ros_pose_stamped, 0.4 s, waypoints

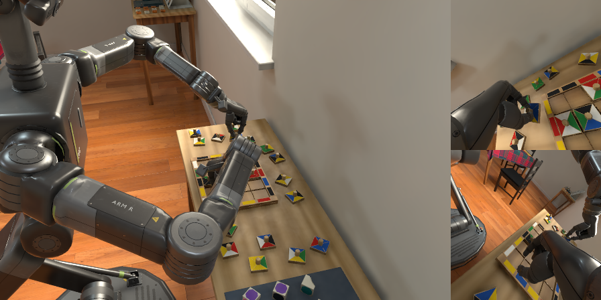R 423 -35 72, 0 0 -100, -29 96 0, 11, tips 14 28 125, 15 66 126, 6 43 73, -9 40 65, -21 39 59. L 545 233 81, 0 0 -100, -98 -19 0, 1, tips 15 -35 125, 16 -57 126, 7 -44 65, -10 -42 58, -21 -41 52. Base. Camera 275 -806 781, 17 79 -58, 97 -22 -1
right_pose: {position: {x: 0.4227, y: -0.0351, z: 0.0715}, orientation: {x: 0.144, y: -0.990, z: -0.002, w: 0.000}}
right_gripper: {position: 0.0113}
right_thumb: {thumb_x: 0.0145, thumb_y: 0.0284, thumb_z: 0.1246}
right_index: {index_x: 0.0148, index_y: 0.0660, index_z: 0.1257}
right_middle: {middle_x: 0.0063, middle_y: 0.0435, middle_z: 0.0734}
right_ring: {ring_x: -0.0095, ring_y: 0.0402, ring_z: 0.0654}
right_little: {little_x: -0.0215, little_y: 0.0391, little_z: 0.0593}
left_pose: {position: {x: 0.5450, y: 0.2335, z: 0.0812}, orientation: {x: -0.772, y: 0.636, z: -0.002, w: 0.001}}
left_gripper: {position: 0.0009}
left_thumb: {thumb_x: 0.0149, thumb_y: -0.0348, thumb_z: 0.1251}
left_index: {index_x: 0.0157, index_y: -0.0572, index_z: 0.1265}
left_middle: {middle_x: 0.0066, middle_y: -0.0442, middle_z: 0.0650}
left_ring: {ring_x: -0.0097, ring_y: -0.0416, ring_z: 0.0581}
left_little: {little_x: -0.0212, little_y: -0.0412, little_z: 0.0525}
base: {forward: 0.0000, left: 0.0000, turn_left: 0.000}

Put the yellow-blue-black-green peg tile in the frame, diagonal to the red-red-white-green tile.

right_pose: {position: {x: 0.4269, y: -0.1051, z: 0.0701}, orientation: {x: 0.282, y: -0.959, z: 0.001, w: 0.001}}
right_gripper: {position: 0.0118}
right_thumb: {thumb_x: 0.0146, thumb_y: 0.0282, thumb_z: 0.1246}
right_index: {index_x: 0.0148, index_y: 0.0653, index_z: 0.1256}
right_middle: {middle_x: 0.0063, middle_y: 0.0436, middle_z: 0.0742}
right_ring: {ring_x: -0.0095, ring_y: 0.0402, ring_z: 0.0655}
right_little: {little_x: -0.0212, little_y: 0.0391, little_z: 0.0592}
left_pose: {position: {x: 0.4819, y: 0.1483, z: 0.0786}, orientation: {x: -0.855, y: 0.519, z: -0.001, w: 0.000}}
left_gripper: {position: 0.0004}
left_thumb: {thumb_x: 0.0159, thumb_y: -0.0450, thumb_z: 0.1221}
left_index: {index_x: 0.0178, index_y: -0.0476, index_z: 0.1232}
left_middle: {middle_x: 0.0065, middle_y: -0.0441, middle_z: 0.0649}
left_ring: {ring_x: -0.0098, ring_y: -0.0420, ring_z: 0.0577}
left_little: {little_x: -0.0210, little_y: -0.0415, little_z: 0.0516}
base: {forward: 0.0001, left: 0.0001, turn_left: 0.000}
